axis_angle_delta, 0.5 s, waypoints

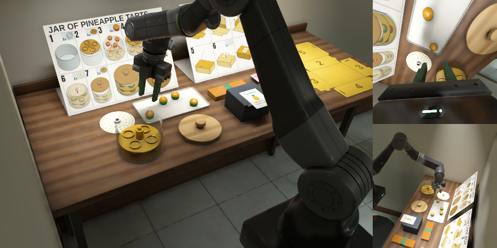R 655 154 111, 0 16 -99, -85 -52 -8, 40. Base. Camera -199 518 739, 67 -40 -63, -48 -87 4

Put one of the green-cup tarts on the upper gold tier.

position: 1.7 -1.1 -5.7; rotation: -0.42 -0.08 0.91 22.2
base: 0.0 0.0 0.0
